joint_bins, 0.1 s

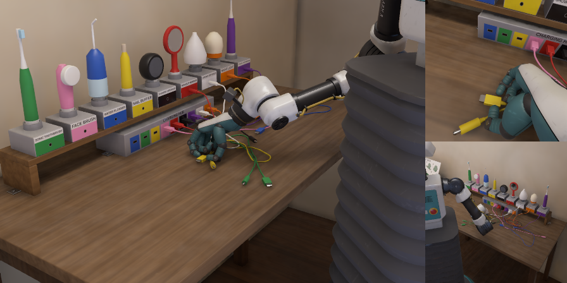R joints -24 27 100 -5 -38 85, 360 -398 -3, 36 28 -89, 60 -80 0, 10, tips 18 28 105, 18 64 107, 7 43 74, -10 40 65, -21 39 59. Torso joints 427. Base. Camera 626 765 533, -23 -90 -38, -97 25 -1

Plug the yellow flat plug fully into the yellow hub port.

128 128 128 128 128 128 35 128 128 128 128 128 128 128 128 128 128 128 128 128 128 128 128 128 128 128
